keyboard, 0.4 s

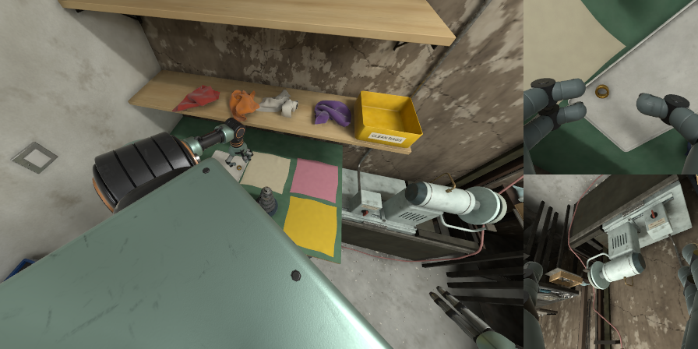R 491 529 -74, 42 82 38, -66 -1 75, 126, tips 0 -75 146, 12 74 147, -12 74 147. L -113 735 543, -1 100 0, -88 -1 -48, 42, tips 0 31 130, 12 -29 131, -12 -29 131. Base. Head 49 57. Camera 1691, 0 84 54, 100 0 0

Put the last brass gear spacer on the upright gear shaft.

L> a7 f3 w15 q11
